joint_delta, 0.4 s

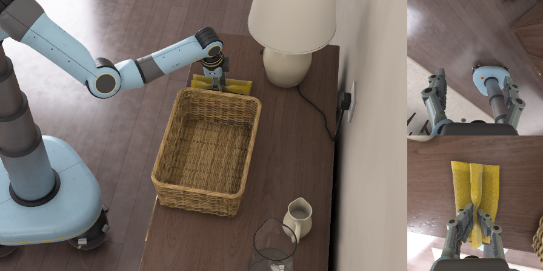R joints 27 27 68 29 -85 34, 550 -446 865, 22 6 -97, -67 -72 -19, 5. L joints 27 0 89 0 -115 0, 501 241 923, 0 0 -100, 0 -100 0, 104. Torso joints 537. Camera -306 -1579 2373, 36 51 -78, 81 -58 -1

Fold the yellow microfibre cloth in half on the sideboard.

R502499497499500499548
